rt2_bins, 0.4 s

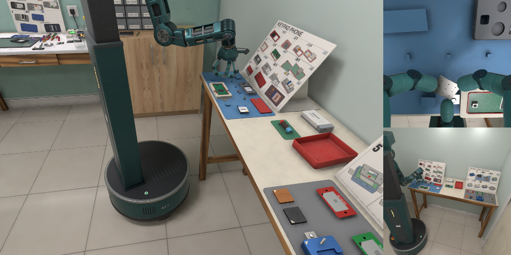R 391 -180 32, 0 0 -100, -77 -64 0, 31, tips 0 -23 136, 20 12 137, -21 12 137. Base. Camera -272 -1011 482, 40 70 -59, 87 -49 2

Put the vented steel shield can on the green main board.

0 110 109 128 127 129 75 228 128 128 128 128 128 128 128 128 128 128 128 128
